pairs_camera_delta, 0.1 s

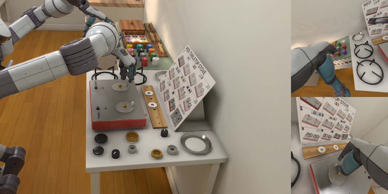R -98 -99 1499, -6 85 52, 77 37 -52, 10, tips 21 37 153, 24 80 155, 9 54 92. L -274 -366 1657, -7 84 54, -86 22 -46, 119, tips 22 29 142, 30 -145 144, 6 -145 145. Base. Camera 843, 8 -84 -53

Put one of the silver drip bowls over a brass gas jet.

R: position x=+3 y=-26 z=-17 grip=-1 thumb thumb_x=+0 thumb_y=+0 thumb_z=+0 index index_x=+0 index_y=+0 index_z=-1 middle middle_x=+0 middle_y=+1 middle_z=+1 | L: thumb thumb_x=+0 thumb_y=+1 thumb_z=+0 index index_x=+0 index_y=+0 index_z=-1 middle middle_x=+0 middle_y=+0 middle_z=+0 | base forward=+0 left=+0 turn_left=+0.0
